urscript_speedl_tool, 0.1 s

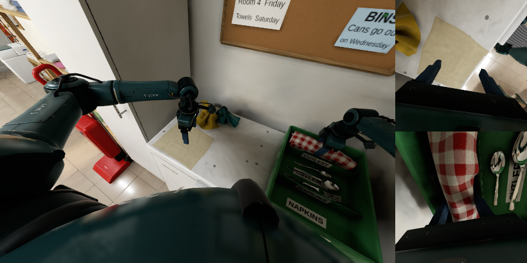R 551 518 351, 7 99 10, -54 12 -83, 58. L -33 448 383, 0 100 -1, -29 -1 -96, 90. Base. Camera 581, 0 75 66, 100 0 0

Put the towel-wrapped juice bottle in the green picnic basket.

speedl(in_tool([0.004, -0.001, 0.018, 0.00, 0.00, 0.00]), a=5) # right
rq_move(144) # right
speedl(in_tool([0.000, 0.000, 0.000, 0.00, 0.00, 0.00]), a=5) # left
rq_move(46) # left
set_base([0.000, 0.000, 0.00])
